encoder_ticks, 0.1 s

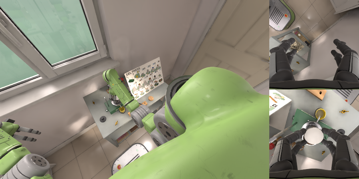R joints -1 -3 51 63 123 144 5, 518 -187 163, -1 0 -100, -49 87 0, 41, tips 18 -29 146, 18 28 146, -18 28 146, -18 -29 146. L joints 20 15 56 43 116 153 -38, 558 375 258, 0 0 -100, 69 73 0, 107, tips 18 62 147, 18 -61 147, -18 -62 147, -18 62 146. Torso joints 770. Base. Camera 92 -44 848, 47 -36 -80, -61 -79 0
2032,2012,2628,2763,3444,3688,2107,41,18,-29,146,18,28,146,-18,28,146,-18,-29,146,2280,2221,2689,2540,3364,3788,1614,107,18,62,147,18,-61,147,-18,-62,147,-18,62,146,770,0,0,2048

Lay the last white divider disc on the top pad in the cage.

2033,2086,2571,2730,3480,3646,2136,26,18,-22,145,20,18,144,-16,17,143,-16,-18,144,2280,2218,2693,2540,3363,3790,1612,108,18,63,147,18,-62,147,-18,-62,147,-18,62,146,770,0,0,2048
